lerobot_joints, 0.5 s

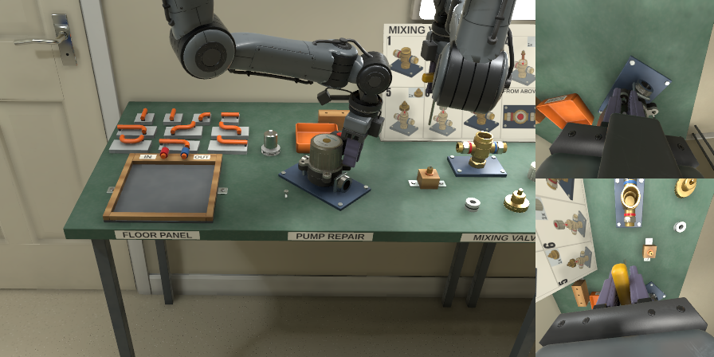R joints -17 -8 15 117 -21 -99 -95, 321 -280 198, 0 0 -100, -99 -17 0, 21. L joints 10 -2 -67 74 -27 -83 -23, 234 -91 74, 5 11 -99, -90 44 0, 16. Torso joints 691. Base. Camera -767 89 701, 83 1 -56, 1 -100 0
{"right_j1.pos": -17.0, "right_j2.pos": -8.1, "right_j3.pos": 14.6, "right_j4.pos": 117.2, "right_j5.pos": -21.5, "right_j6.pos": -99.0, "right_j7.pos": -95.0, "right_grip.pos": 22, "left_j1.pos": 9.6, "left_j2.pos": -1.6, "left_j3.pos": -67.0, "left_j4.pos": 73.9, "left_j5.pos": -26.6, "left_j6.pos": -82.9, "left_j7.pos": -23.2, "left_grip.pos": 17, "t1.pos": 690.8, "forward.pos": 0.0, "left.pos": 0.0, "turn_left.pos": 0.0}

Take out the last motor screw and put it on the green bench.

{"right_j1.pos": -17.0, "right_j2.pos": -8.1, "right_j3.pos": 14.6, "right_j4.pos": 117.2, "right_j5.pos": -21.5, "right_j6.pos": -99.0, "right_j7.pos": -95.0, "right_grip.pos": 16, "left_j1.pos": 9.6, "left_j2.pos": -1.6, "left_j3.pos": -67.1, "left_j4.pos": 74.1, "left_j5.pos": -26.5, "left_j6.pos": -83.2, "left_j7.pos": -23.1, "left_grip.pos": 0, "t1.pos": 690.8, "forward.pos": 0.0, "left.pos": 0.0, "turn_left.pos": 0.0}
